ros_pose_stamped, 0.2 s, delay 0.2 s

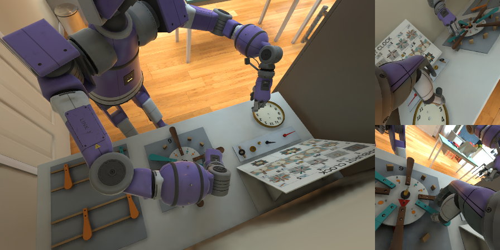R 483 -17 56, 0 0 -100, -54 84 0, 27, tips 15 26 125, 24 68 125, 6 68 125, -10 41 65. L 476 317 119, 0 0 -100, -59 81 0, 21, tips 17 -21 107, 17 -72 108, 6 -43 74, -10 -40 66. Base. Camera 540 -245 785, -29 38 -88, 76 65 3
right_pose: {position: {x: 0.4829, y: -0.0170, z: 0.0558}, orientation: {x: 0.281, y: -0.960, z: 0.002, w: 0.001}}
right_gripper: {position: 0.0269}
right_thumb: {thumb_x: 0.0151, thumb_y: 0.0258, thumb_z: 0.1246}
right_index: {index_x: 0.0240, index_y: 0.0677, index_z: 0.1253}
right_middle: {middle_x: 0.0063, middle_y: 0.0677, middle_z: 0.1254}
right_ring: {ring_x: -0.0098, ring_y: 0.0406, ring_z: 0.0651}
left_pose: {position: {x: 0.4757, y: 0.3170, z: 0.1193}, orientation: {x: -0.307, y: 0.952, z: 0.002, w: 0.001}}
left_gripper: {position: 0.0214}
left_thumb: {thumb_x: 0.0169, thumb_y: -0.0214, thumb_z: 0.1066}
left_index: {index_x: 0.0168, index_y: -0.0722, index_z: 0.1079}
left_middle: {middle_x: 0.0063, middle_y: -0.0433, middle_z: 0.0738}
left_ring: {ring_x: -0.0101, ring_y: -0.0399, ring_z: 0.0659}
base: {forward: 0.0000, left: 0.0000, turn_left: 0.000}

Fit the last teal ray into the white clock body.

right_pose: {position: {x: 0.4828, y: -0.0175, z: 0.0977}, orientation: {x: 0.280, y: -0.960, z: 0.002, w: 0.001}}
right_gripper: {position: 0.0268}
right_thumb: {thumb_x: 0.0150, thumb_y: 0.0260, thumb_z: 0.1246}
right_index: {index_x: 0.0240, index_y: 0.0672, index_z: 0.1252}
right_middle: {middle_x: 0.0063, middle_y: 0.0678, middle_z: 0.1254}
right_ring: {ring_x: -0.0098, ring_y: 0.0398, ring_z: 0.0657}
left_gripper: {position: 0.0217}
left_thumb: {thumb_x: 0.0170, thumb_y: -0.0207, thumb_z: 0.1066}
left_index: {index_x: 0.0168, index_y: -0.0723, index_z: 0.1078}
left_middle: {middle_x: 0.0063, middle_y: -0.0435, middle_z: 0.0733}
left_ring: {ring_x: -0.0100, ring_y: -0.0399, ring_z: 0.0660}
base: {forward: 0.0001, left: 0.0000, turn_left: 0.000}
